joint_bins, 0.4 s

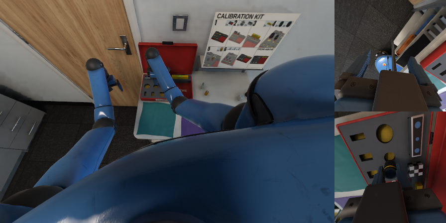R joints -7 33 78 -1 -110 -59, 616 -149 103, 1 -1 -100, 91 -41 1, 31. L joints -7 36 74 0 -110 7, 632 148 116, 0 0 -100, 0 -100 0, 94. Torso joints 672. Base. Head -22 66. Camera 86 -22 775, 38 -15 -91, -37 -93 0

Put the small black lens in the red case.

126 130 111 129 142 130 56 128 128 128 128 128 128 255 128 128 128 128 128 128
